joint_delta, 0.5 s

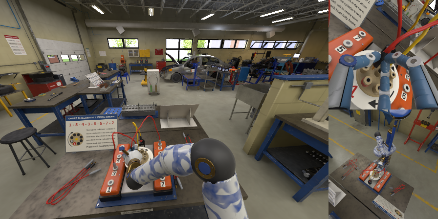R joints -28 31 40 118 44 -51 46, 449 481 226, 78 53 -33, 57 -82 3, 5, tips 0 -14 144, 7 6 142, -4 7 142. Torso joints 558. Base. Camera 29 174 752, 86 22 -46, 25 -97 0

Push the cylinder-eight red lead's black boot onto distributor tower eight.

R472584482468439426545504t500519489i479486483m519485483 B500500500
